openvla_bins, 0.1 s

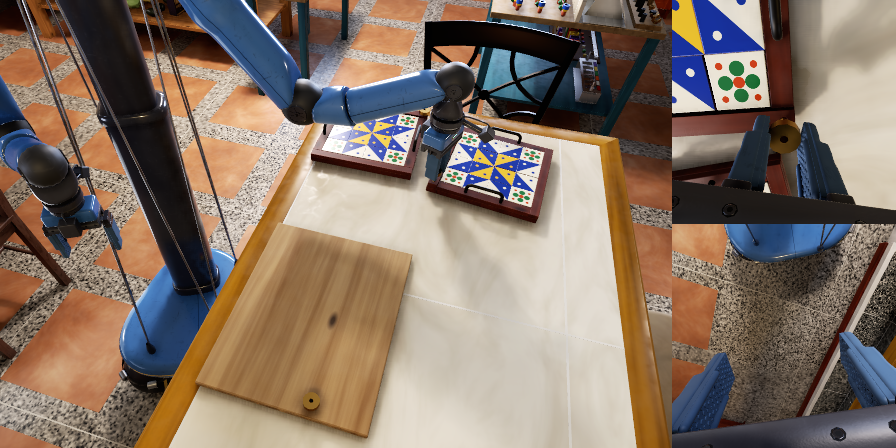R -518 46 992, 0 67 74, 98 -15 14, 94. L 228 -124 1067, 0 67 74, -63 58 -52, 27. Base. Camera 1793, 1 -67 -74

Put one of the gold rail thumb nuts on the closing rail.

128 128 128 128 128 128 255 128 129 129 128 128 128 46 128 128 128
